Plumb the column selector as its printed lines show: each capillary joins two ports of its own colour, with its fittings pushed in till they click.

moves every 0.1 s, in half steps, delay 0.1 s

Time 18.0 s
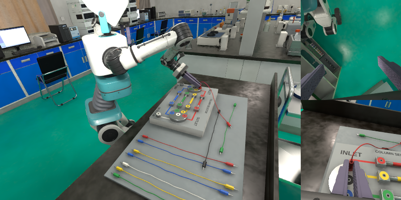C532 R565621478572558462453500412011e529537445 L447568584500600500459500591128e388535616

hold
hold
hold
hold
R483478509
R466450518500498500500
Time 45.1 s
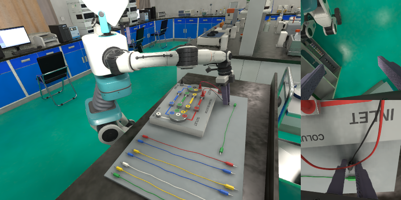C532 R597637449515598486567500574021e530553413 L446568584500600500459500591128e388535616

hold
R500500500500500500500
hold
hold
hold
R506472506
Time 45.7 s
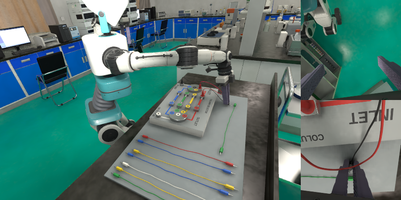C532 R597637449515598486568500574011e530553413 L446568584500600500459500591128e388535616

R514446517
R533438546
R547444573
R538440593
R519434599
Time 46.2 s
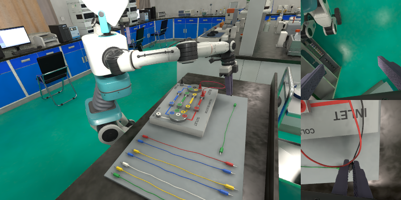C532 R603625459515598486568500574011e532550425 L446568584500600500459500591128e388535616

R486424592
R459422580501504499500
R447432560510526507500
R447448543520552517500
R455464529527564521500
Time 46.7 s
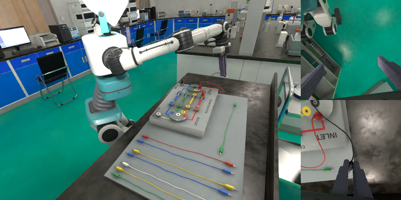C532 R598605481513598487573499568011e531543443 L446568584500600500459500591128e388535616

R461474521530566518500
R462480513533568512500e501484424
R462480511534568508500e495486393
R459482508535568504500
R458486504534568499500
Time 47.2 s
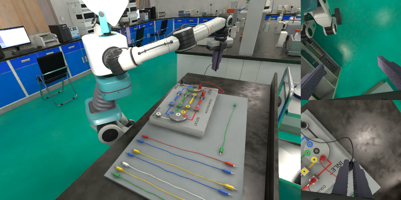C532 R587598487499599513599499512011e530539430 L446568584500600500459500591128e388535616

R455490501534568497500
R456494499534568491500
R455498495532568487500
R453500494529568484500
R453502494525564483500
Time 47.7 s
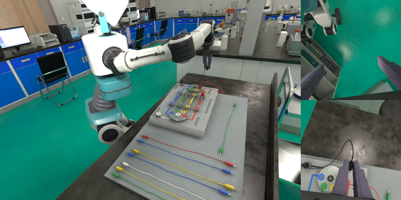C532 R574595487528588538583498444011e519542393 L446568584500600500459500591128e388535617

R455504492522562483500
R459506491518562478500
R462506491516562474500
R460510492514564471500
R462514491509566470500
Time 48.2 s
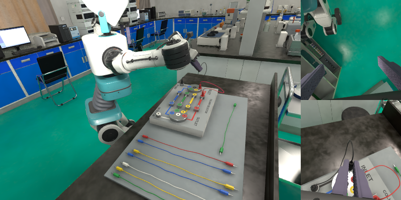C532 R564596485562573529543499410011e517542390 L446568584500600500459500591128e388535616

R470526491506568467500
R480540495502568466500e560506694
R491552497499556472500e534502678
R503558497498536482500e509498629
R508556494500520492500e503508569
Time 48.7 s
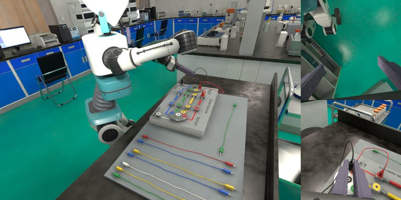C532 R557605483586550487486500401011e531542430 L447568585500600500459500591128e388535616

R510548496e503518528
R508532497
hold
R500502500
hold
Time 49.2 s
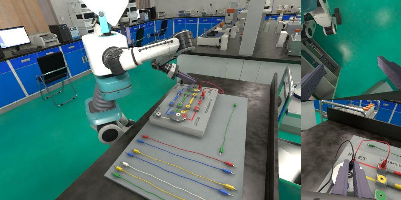C532 R559615482586547480477500403011e532545440 L446568584500600500459500591128e388535616

hold
R500504500
R500512500
R500516500
R500512500
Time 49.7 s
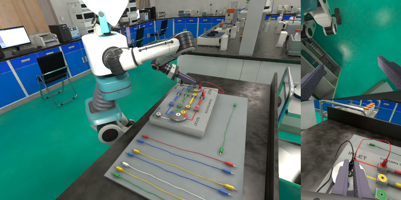C532 R559617482586547480477500403011e532545440 L446568584500600500459500591128e388535616

R500508500
R500508500
hold
hold
R500506500
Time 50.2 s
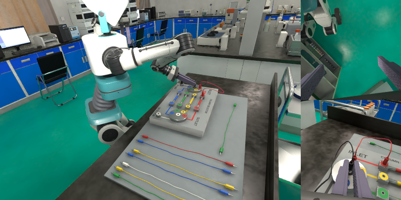C532 R559619482586546480477500403011e532547441 L446568584500600500459500591128e388535616

R500510500
R500514500500500503500
R499516499
R499522499500500506500
R500528497500498508500
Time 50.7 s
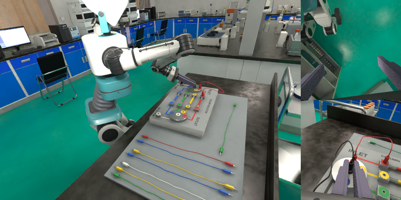C532 R559620482586546479477500403011e532548441 L446568584500600500459500591128e388535616

R499526496500498508500
hold
R497526497499500510500
hold
hold
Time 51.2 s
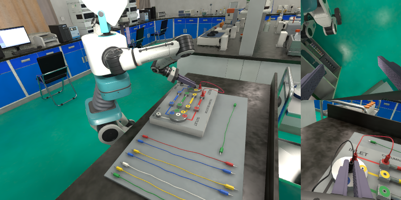C532 R559621482586546480477500403011e532549441 L446568584500600500459500591128e388535617

R499512499500500506500
R500502500501500501510
R500500500
hold
hold
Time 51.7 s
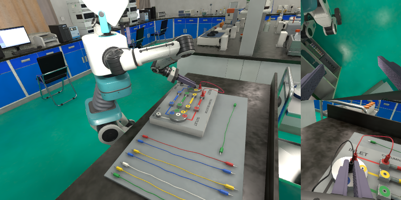C532 R559621482586546480477500403011e532549441 L447568584500600500459500591128e388535616

hold
hold
hold
hold
R480478503
R461452506e493468516
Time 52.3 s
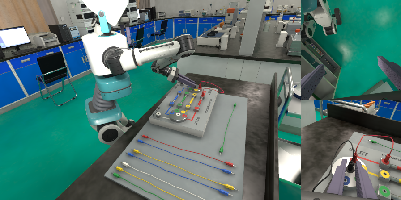C532 R558621482586547480477500403021e532549441 L447568584500600500459500591128e388535616

R453426502501500504500e485426507
R456410491502500513500e470388485
R454416467506504534500e459378422
R449436446511506555500e456414355
R445466430517506566500e457476317
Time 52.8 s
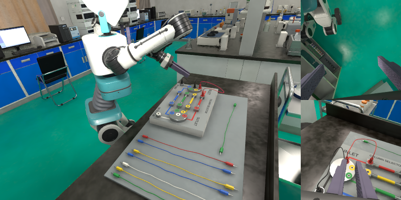C532 R546600478576562481476500403021e526527435 L446568585500600500459500591128e388535616

R443492423520504572500e454526314
R445508422520506572500
R445514422521506570500
R443516423521506570500
R445516422521506570500
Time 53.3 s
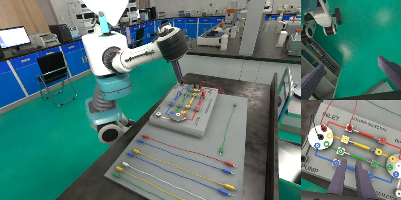C532 R530599457521598494472500404021e513534389 L446568584500600500459500591128e388535617

R445518422521506570500
R445518422522506569500
R445516422522506569500
R445516419522506566500
R440518412518506556500
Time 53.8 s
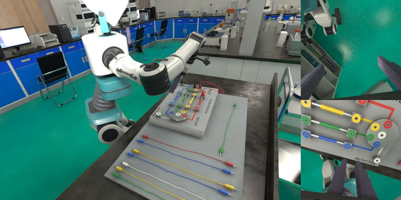C532 R515604436457589517466501406021e497554370 L446568584500600500459500591128e388535617

R436518408513506541500
R446516423507504521500
R461512446502502507500e446510478
R469510457497502500500e454490484
R471510455497502500500e453484485
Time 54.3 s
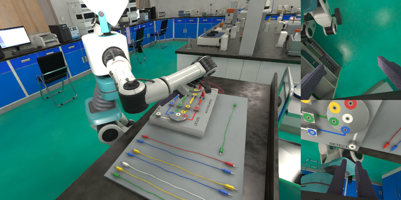C532 R502607416437573528461501408021e480564361 L446568584500600500459500591128e388535617

R465512447497502500500e443482484
R448516425497504500500e418470485 Le501500499
R433520405500506500500e399464489
R429520398500506500500e400446498
R432520401500506500500e415430507
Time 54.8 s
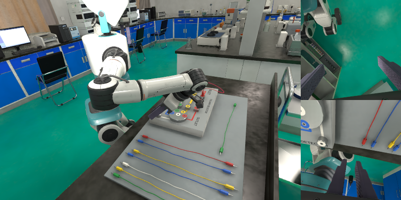C532 R488612396439573530457501410021e460557357 L446568584500600500459500591128e388535616

R436518405499504501500e439426514
R443516415e464426518
R453514433e483436517
R468510453e493456513
R485506478499500499500e499478507
